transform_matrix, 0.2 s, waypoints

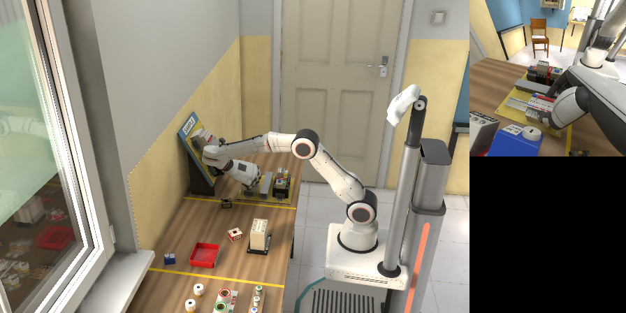R 574 -197 75, 2 -51 -86, -100 -3 0, 23, tips 23 36 176, 22 96 178, 9 64 89, -15 61 79, -31 60 72. Camera 185 1550 1215, 22 -84 -49, -97 -24 -3
matrix: 0.028 -0.999 0.021 0.574 -0.859 -0.035 -0.510 -0.197 0.511 -0.004 -0.860 0.075; gripper: 0.023; thumb: 0.023 0.036 0.176; index: 0.022 0.096 0.178; middle: 0.009 0.064 0.089; ring: -0.015 0.061 0.079; little: -0.031 0.060 0.072

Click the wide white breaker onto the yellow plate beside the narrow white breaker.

matrix: 0.032 -0.999 0.014 0.574 -0.864 -0.034 -0.502 -0.199 0.502 0.004 -0.865 0.068; gripper: 0.008; thumb: 0.024 0.059 0.170; index: 0.025 0.072 0.172; ring: -0.014 0.061 0.080; little: -0.030 0.059 0.073
